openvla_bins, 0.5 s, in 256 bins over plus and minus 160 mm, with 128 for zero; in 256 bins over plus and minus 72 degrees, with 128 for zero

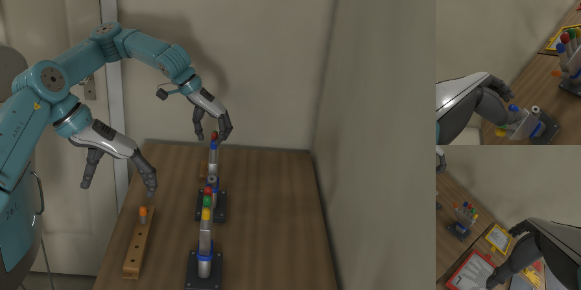R -180 72 864, -4 85 53, 100 6 -2, 96, tips 15 -12 123, 21 106 124, 4 106 125. L -20 -20 1274, -3 84 54, -97 -16 20, 33, tips 15 -22 125, 24 -69 126, 7 -71 126. Camera 1735, 4 -85 -53

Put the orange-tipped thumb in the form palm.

128 128 128 128 128 128 255 128 128 128 128 128 128 128 128 128 66 164 120 128 92 107 112 128 126 127 128 128 128 128 128 128
